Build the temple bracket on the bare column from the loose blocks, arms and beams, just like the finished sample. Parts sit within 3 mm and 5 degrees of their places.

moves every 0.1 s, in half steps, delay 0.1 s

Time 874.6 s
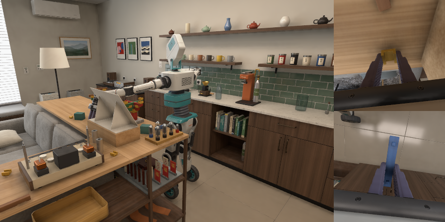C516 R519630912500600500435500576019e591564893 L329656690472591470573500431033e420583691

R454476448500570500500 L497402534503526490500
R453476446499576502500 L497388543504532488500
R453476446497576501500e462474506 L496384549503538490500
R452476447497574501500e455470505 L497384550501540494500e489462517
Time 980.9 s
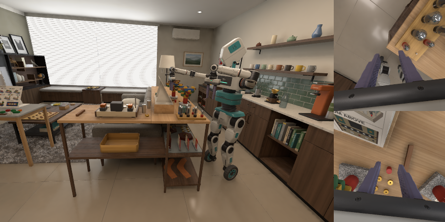C519 R519589743500600500470501595043e591533763 L601573573500600500425500566046e669518545

R494582573
R496584544
R497574523
R498554509
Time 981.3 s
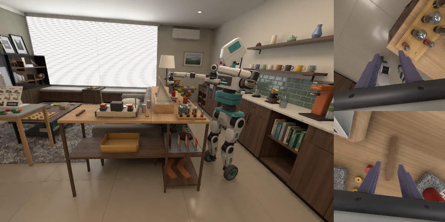C519 R518606758501600500470500595043e593539766 L601573573500600500425500566046e669518545

R498534502
R500516500
R500506500
hold
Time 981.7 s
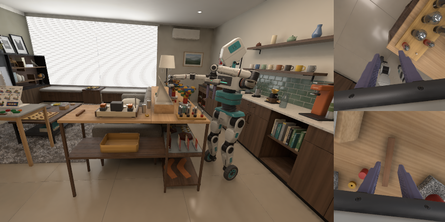C519 R518613758501600500470500595043e593541766 L601573573500600500425500566046e669518545

hold
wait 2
R500498500
hold
hold
